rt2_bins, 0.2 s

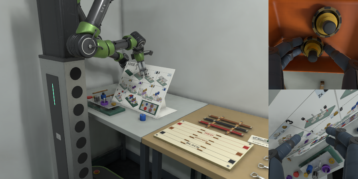R 320 -172 228, 29 -1 -96, -63 -76 -18, 51, tips 0 -35 145, 12 33 146, -12 33 147. L 560 185 22, 1 4 -100, -14 -99 -4, 45, tips 0 31 145, 12 -30 147, -12 -32 147. Base. Camera -686 -1025 500, 71 65 -28, 68 -74 -1

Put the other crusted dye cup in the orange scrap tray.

0 128 128 128 128 128 128 152 128 128 128 128 128 128 128 128 128 128 128 143 128 128 128 155 128 128 129 128 128 128 128 128 128 128 128 128
